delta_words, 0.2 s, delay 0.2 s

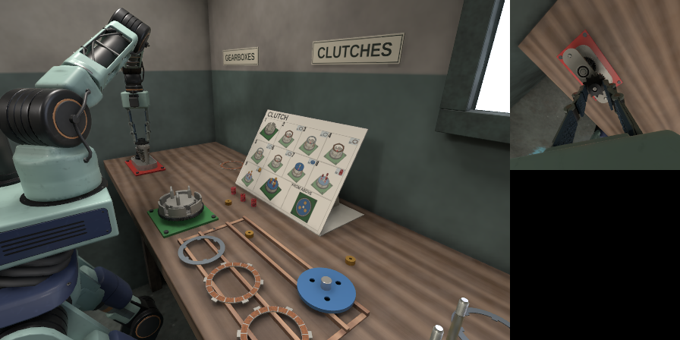R -481 276 1140, -1 100 0, 98 1 21, 37. Base. Camera 417, 0 35 94, 100 0 0

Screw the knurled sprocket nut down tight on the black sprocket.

R up 1 tipaway 0 close 14 B500500500
